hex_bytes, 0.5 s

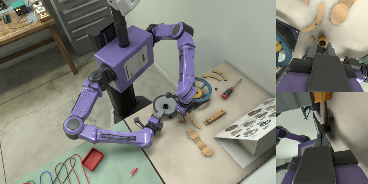R 34 949 548, 46 27 84, -13 96 -24, 7. L 146 934 521, 0 100 0, -65 0 -76, 35. Base. Camera 1000, -8 80 59, 99 10 0

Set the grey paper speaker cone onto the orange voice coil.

7FA7BF7EA800800800F4C7D439B52A7FF80B6FFB4E800800800
